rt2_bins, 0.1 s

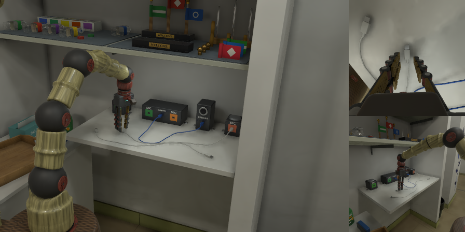R 664 -56 40, 6 8 -100, 82 -58 0, 34. Base. Camera -938 -603 770, 92 16 -37, 19 -98 5

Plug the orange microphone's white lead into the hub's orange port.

0 128 128 124 128 128 128 207 128 128 128
